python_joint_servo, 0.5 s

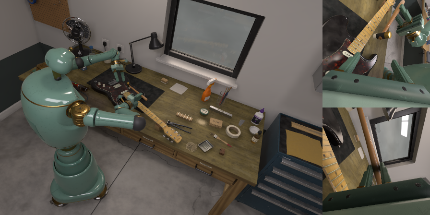R joints 95 49 -122 128 -2 -89 52, 540 -177 194, 99 17 0, 0 0 100, 21. L joints 76 25 -54 75 138 -108 20, 527 57 200, -19 -68 -71, -82 -30 49, 87. Torso joints 365. Base. Camera -246 -1054 1225, 55 46 -69, 72 -68 12
right.servo_j([1.659, 0.864, -2.134, 2.229, -0.041, -1.561, 0.915])
right.gripper.move(0.021)
left.servo_j([1.321, 0.435, -0.937, 1.309, 2.409, -1.880, 0.355])
left.gripper.move(0.087)
torso.move(0.365)
base.move(0.000, 0.000, 0.000)

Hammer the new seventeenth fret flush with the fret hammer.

right.servo_j([1.674, 0.874, -2.134, 2.229, -0.056, -1.532, 0.913])
right.gripper.move(0.000)
left.servo_j([1.098, 0.424, -0.768, 1.216, 2.581, -1.623, 0.341])
